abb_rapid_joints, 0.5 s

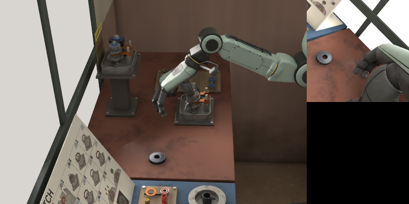R joints -28 6 111 4 -82 -6, 524 271 116, -1 -1 -100, 82 57 -1, 62, tips 19 16 149, 31 96 151, 8 97 150, -13 48 80. Torso joints 757. Base. Camera -75 1550 1079, 39 -74 -55, -90 -44 -5
MoveAbsJ [-27.7,6.3,111.4,4.3,-81.5,-6.5], vmax, fine, tool0;
g_MoveTo 61.7;
Set_thumb [19.0,15.9,148.9];
Set_index [30.5,96.2,150.6];
Set_middle [8.5,97.3,150.2];
Set_ring [-13.4,48.4,79.7];
Set_torso [757.3];
Set_base [0.0,0.0,0.0];

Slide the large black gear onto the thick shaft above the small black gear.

MoveAbsJ [-41.9,12.3,93.1,-11.9,-70.3,19.1], vmax, fine, tool0;
g_MoveTo 62.2;
Set_thumb [19.1,15.8,148.8];
Set_index [30.5,96.4,150.6];
Set_middle [8.4,96.9,150.2];
Set_ring [-13.4,48.4,79.8];
Set_base [0.2,0.0,0.0];
